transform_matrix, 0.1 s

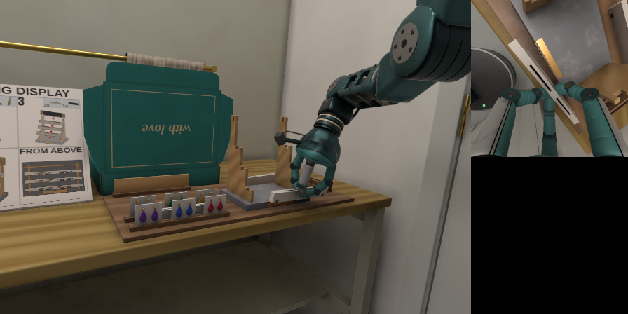R 455 -59 48, 29 3 -96, 56 -81 15, 7, tips 0 -9 147, 16 9 151, -8 4 148. Base. Camera -99 390 254, 89 -42 -19, -42 -90 6
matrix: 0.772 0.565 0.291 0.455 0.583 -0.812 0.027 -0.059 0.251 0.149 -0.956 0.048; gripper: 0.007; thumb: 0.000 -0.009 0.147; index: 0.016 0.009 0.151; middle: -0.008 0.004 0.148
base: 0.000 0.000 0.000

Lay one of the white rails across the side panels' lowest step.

matrix: 0.796 0.559 0.233 0.449 0.573 -0.819 0.007 -0.045 0.195 0.128 -0.972 0.065; gripper: 0.000; thumb: 0.000 0.002 0.141; index: -0.010 -0.006 0.134; middle: 0.010 -0.005 0.134
base: 0.000 0.000 -0.001
